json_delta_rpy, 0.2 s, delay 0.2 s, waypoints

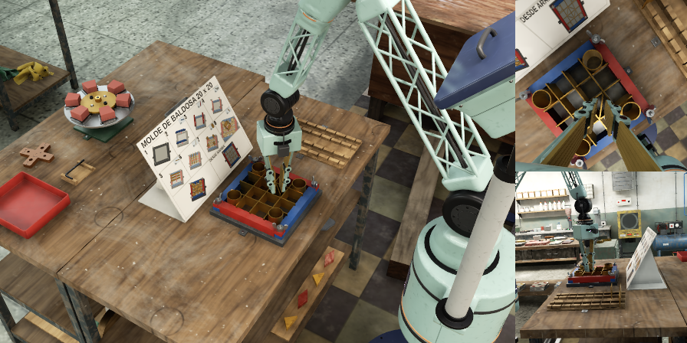R 616 -18 81, 0 0 -100, -70 -72 0, 20. Base. Camera -54 1171 1403, 39 -62 -68, -85 -53 0

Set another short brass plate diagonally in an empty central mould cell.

{"arm": {"position": {"x": 4.2, "y": -9.3, "z": 14.3}, "rotation": {"roll": 0.2, "pitch": 0.2, "yaw": -0.1}}, "base": {"forward": -0.1, "left": -0.6, "turn_left": 0.0}}
